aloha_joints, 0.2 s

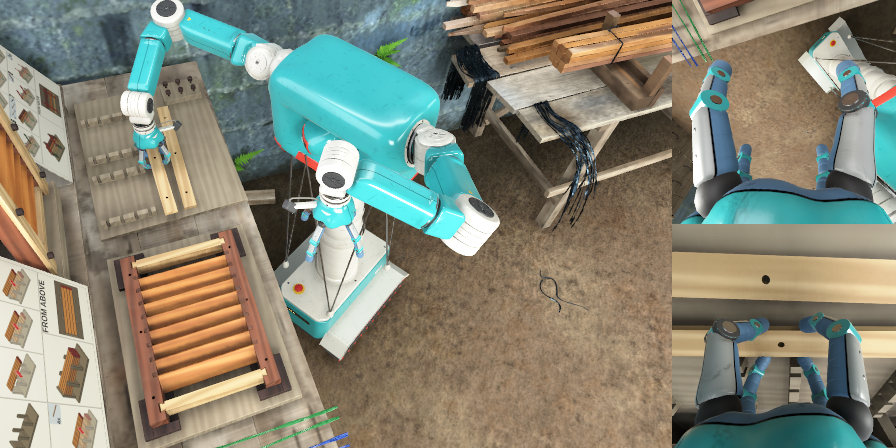R joints 35 95 -46 115 90 -74 17, 358 -465 39, -1 0 -100, 96 26 -1, 49, tips 0 -30 123, 31 0 122, 0 32 122, -32 0 123. L joints 101 64 -56 99 -66 113 -25, 415 236 343, 0 0 -100, 0 -100 0, 126, tips 0 73 123, 73 0 123, 0 -73 123, -73 0 123. Torso joints 384. Base. Camera 943 583 1253, -49 -32 -81, -61 79 6
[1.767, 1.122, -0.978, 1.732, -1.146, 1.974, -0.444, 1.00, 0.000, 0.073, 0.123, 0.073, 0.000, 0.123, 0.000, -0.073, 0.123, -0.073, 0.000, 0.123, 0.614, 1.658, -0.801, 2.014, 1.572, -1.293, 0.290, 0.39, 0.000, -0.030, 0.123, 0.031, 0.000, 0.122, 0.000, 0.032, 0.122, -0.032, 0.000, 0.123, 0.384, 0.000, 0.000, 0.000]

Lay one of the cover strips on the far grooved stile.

[1.766, 1.122, -0.978, 1.732, -1.147, 1.973, -0.444, 1.00, 0.000, 0.073, 0.123, 0.073, 0.000, 0.123, 0.000, -0.073, 0.123, -0.073, 0.000, 0.123, 0.664, 1.717, -0.750, 2.029, 1.663, -1.362, 0.272, 0.27, 0.000, -0.020, 0.119, 0.016, 0.000, 0.118, 0.000, 0.017, 0.118, -0.017, 0.000, 0.118, 0.385, 0.000, 0.000, 0.000]
